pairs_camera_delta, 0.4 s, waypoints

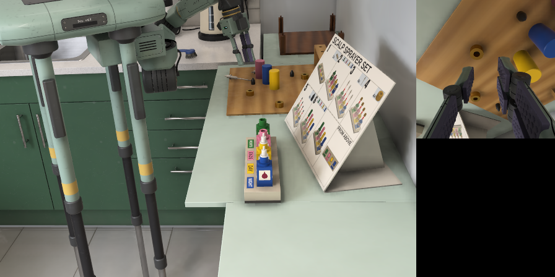R 125 -275 1793, 29 92 27, 76 -39 52, 30. Base. Camera 1585, -7 -89 -44

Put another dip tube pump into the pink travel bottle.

position x=-40 y=-24 z=+96 rotation rx=-0.1 ry=-31.7 rz=-2.4
